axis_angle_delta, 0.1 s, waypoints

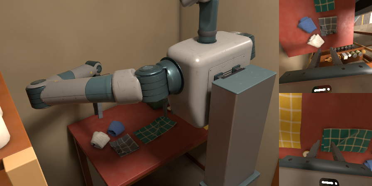R 480 -175 57, 0 5 -100, 1 100 5, 48. L 529 274 233, -10 10 -99, -99 4 10, 39. Base. Camera -520 660 980, 73 -46 -50, -56 -82 -7

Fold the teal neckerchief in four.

right position: 0.0 0.0 -2.5; gripper: 4.9
left position: 0.0 0.0 0.0; rotation: -0.86 0.49 -0.15 0.7
base: 0.0 0.0 0.0
